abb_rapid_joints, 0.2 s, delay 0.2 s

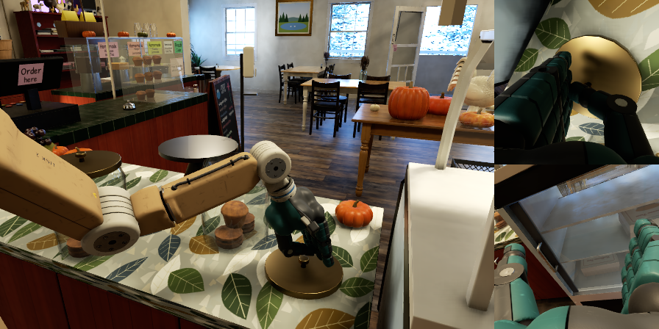R joints 11 38 60 124 -66 10, 584 -345 112, 60 78 -17, 71 -62 -34, 156, tips 0 -96 181, 43 93 184, 14 93 184, -14 93 184, -43 93 184. L joints 26 28 84 26 -83 4, 644 384 91, 42 1 -91, -91 0 -42, 0, tips 0 -1 173, 43 -18 196, 14 -18 196, -14 -18 196, -43 -18 196. Torso joints 640. Camera 253 -210 569, 34 87 -35, 93 -36 0
T_ROB_R: MoveAbsJ [11.5,37.5,60.4,123.5,-65.7,10.4], vmax, fine, tool0;
T_ROB_R: g_MoveTo 156.4;
T_ROB_R: Set_thumb [0.0,-95.8,180.6];
T_ROB_R: Set_index [42.7,92.9,183.7];
T_ROB_R: Set_middle [14.2,92.9,183.7];
T_ROB_R: Set_ring [-14.2,92.9,183.7];
T_ROB_R: Set_little [-42.7,92.9,183.7];
T_ROB_L: MoveAbsJ [25.6,28.0,83.6,26.1,-83.4,4.4], vmax, fine, tool0;
T_ROB_L: g_MoveTo 0.0;
T_ROB_L: Set_thumb [0.0,-0.9,172.7];
T_ROB_L: Set_index [42.7,-18.2,196.4];
T_ROB_L: Set_middle [14.2,-18.2,196.4];
T_ROB_L: Set_ring [-14.2,-18.2,196.4];
T_ROB_L: Set_little [-42.7,-18.2,196.4];
Set_torso [639.6];

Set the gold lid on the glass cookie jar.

T_ROB_L: MoveAbsJ [25.6,27.9,83.5,26.0,-83.3,4.4], vmax, fine, tool0;
T_ROB_L: g_MoveTo 152.7;
T_ROB_L: Set_thumb [0.0,92.1,182.6];
T_ROB_L: Set_index [42.7,-95.2,183.9];
T_ROB_L: Set_middle [14.2,-87.2,186.9];
T_ROB_L: Set_ring [-14.2,-87.2,186.9];
T_ROB_L: Set_little [-42.7,-95.2,183.9];
